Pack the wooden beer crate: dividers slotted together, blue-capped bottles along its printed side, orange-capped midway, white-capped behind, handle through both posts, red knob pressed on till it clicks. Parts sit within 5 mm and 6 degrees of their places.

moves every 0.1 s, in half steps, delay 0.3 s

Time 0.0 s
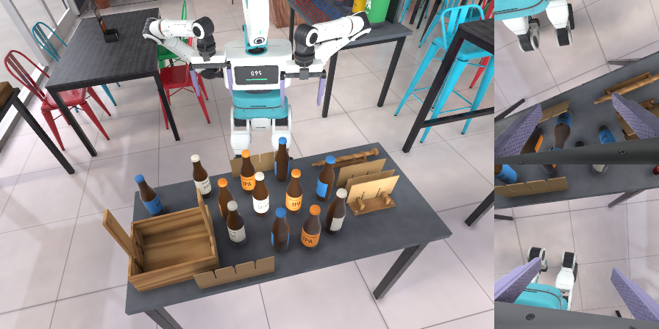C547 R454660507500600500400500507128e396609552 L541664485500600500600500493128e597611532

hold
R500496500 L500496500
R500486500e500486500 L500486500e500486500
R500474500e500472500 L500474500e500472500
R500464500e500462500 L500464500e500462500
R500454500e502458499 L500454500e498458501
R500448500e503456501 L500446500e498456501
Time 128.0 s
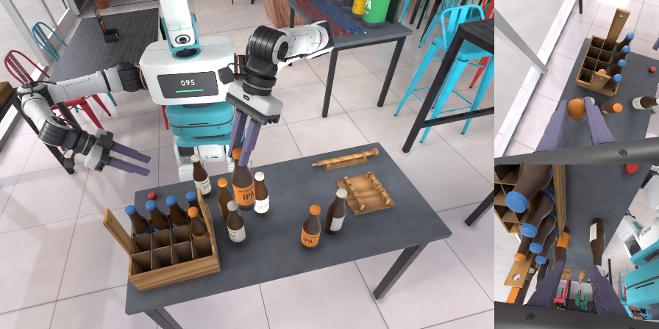C547 R407660408570570513481500598048e312619455 L482619370469592474434499575029e541585449

L410448485496486500500e402472489
R500500500 L403464491498486501500e405482490
L399492495498486501500e421490491
L402522501498488501500e444496495
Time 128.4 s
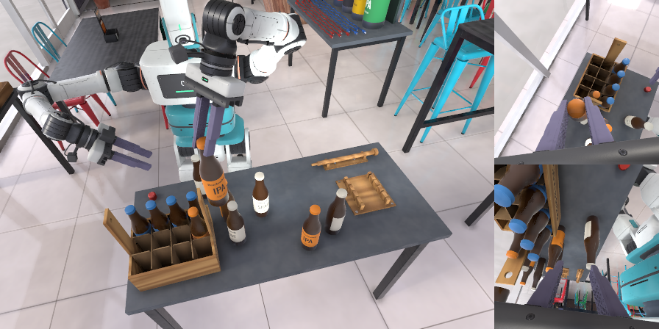C547 R408660412570570514481500598048e311620458 L463605365472591471428499569029e520577443

L415550505498490501500
L429568507500490500500
L444584508500492500500
L454594510500494500500
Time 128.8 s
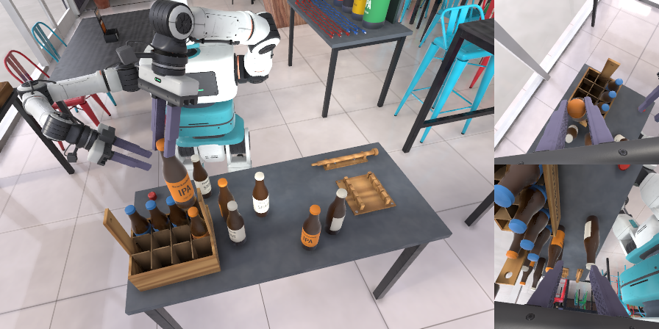C547 R407660412570570514481499598048e311620458 L441607365474591468421499561029e503575441

L469598509
L484600508502498499500
L496594505
L501580502e505516488
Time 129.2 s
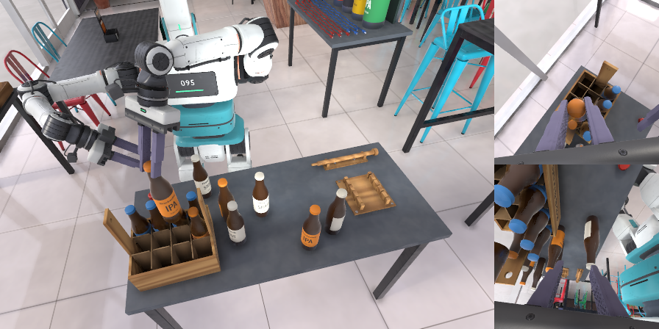C547 R408660412570570514481499598048e311620458 L429626366476590465418500557029e501577439

L501560502
L502544504
L502524504
L501508502
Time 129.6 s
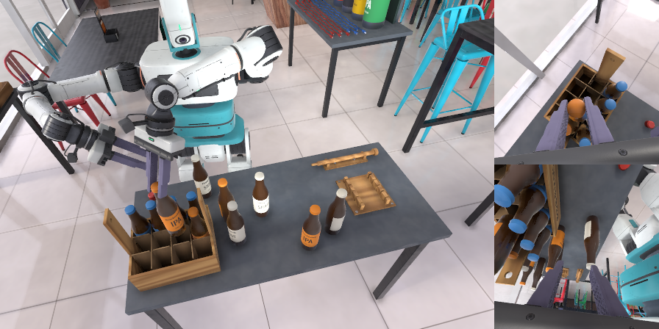C547 R408660412570570514481499598048e311620458 L428646366476591465417500556029e504581435

hold
hold
hold
hold
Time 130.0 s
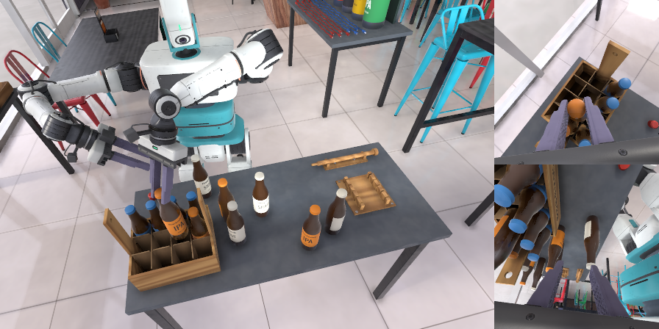C547 R408660412570570514481499598048e311620458 L428652367476591466417500556029e504582434

L503510501
L504526500498500501500
L503540501
L501548502
L501566502
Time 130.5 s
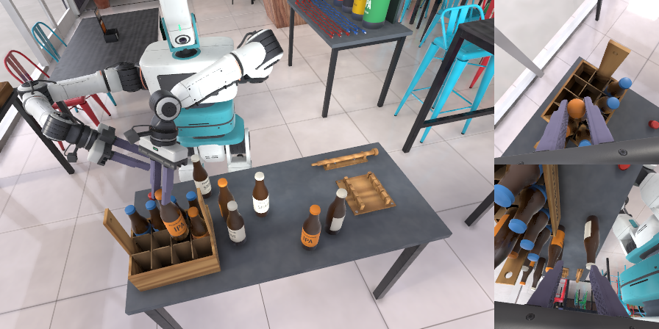C547 R407660412570570514481500598048e311620458 L428654367476591465417500556029e504583434

L501578502
L501574502
L501558502e487516488
L501542502
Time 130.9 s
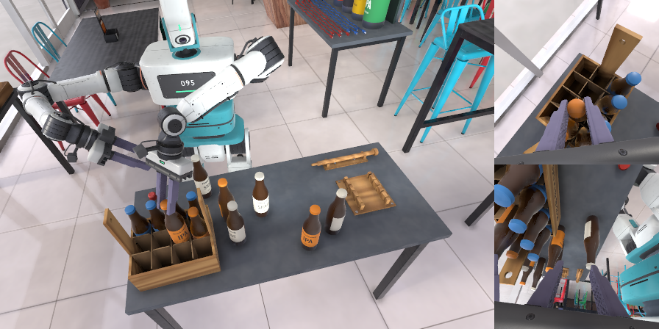C547 R408660412570570514481500598048e311620458 L428667366476590465417500556029e505586432

L501530502
L501514502
hold
hold
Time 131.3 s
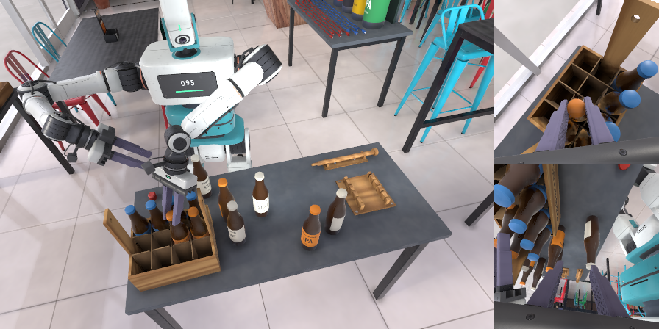C547 R408660412570570514481500598048e311620458 L428680366476591465417500556029e503590429

L501502502500500500519
hold
hold
hold
hold
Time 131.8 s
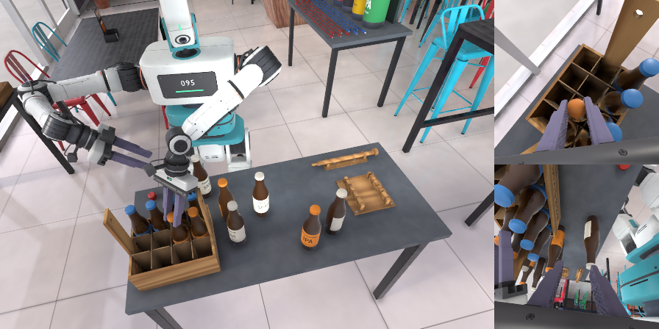C547 R408660412570570514481500598048e311620458 L428681366476590465417500556029e502591429

hold
L500486500
L500460500
R513502498499506503500 L511434499
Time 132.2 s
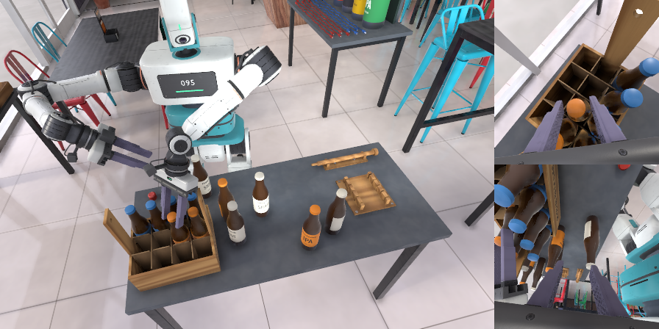C547 R408660412570570514481500598048e311620458 L428681367476590465417500556048e502591429

R533506494502514508500e512480485 L529418499500502500500
R555510490505524515500 L546412501498504501500
R573512485508532521500 L559416501499504503500
R581514483508538521500 L571430502499506503500
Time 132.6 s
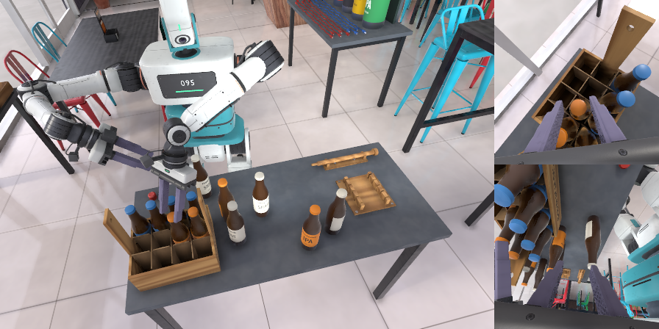C547 R409660411569571512484499599048e311619458 L430671367476590465417500556048e504588430

R583516482507542519500 L583446500499506503500
R584514484505542518500e576434450 L593466502498506501500e580500533
R584514484504542516500e590426452 L598486502496506502500e581510535
R585514482503544514500 L600504503497508504500e583522534
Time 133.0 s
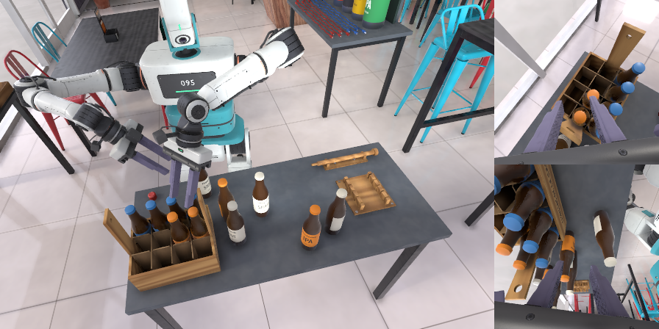C547 R425663408560580501509492599048e319611448 L444654367473589464420499560048e518583436

R584514480500544513500 L602514502497508504500
R583512482500544513500 L601520500498506501500
R581512483499544512500 L599522501498506501500
R575512484497542508500 L599522501497506504500
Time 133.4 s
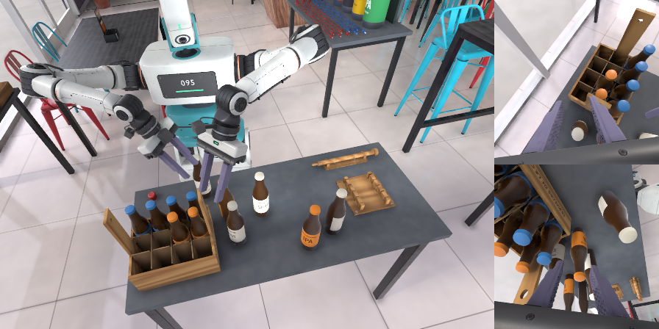C547 R444666404547587486541492591048e339596437 L465651367469588464423499564048e537586444

R565510487496536506500 L600524503497506504500
R548510489497526504500 L598524504496508502500
R528514493496516502500 L598522502496508502500e543536541
R513514498498508501500 L598522502496506502500
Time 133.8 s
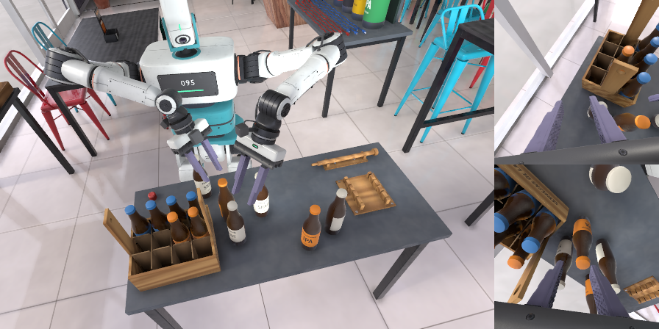C547 R461669401533591473568497574048e366584434 L487656367465586463426499568048e553595452

R504506500 L599520501496506502500
L599522501498506501500
L599524501496506502500
L590524501496506502500
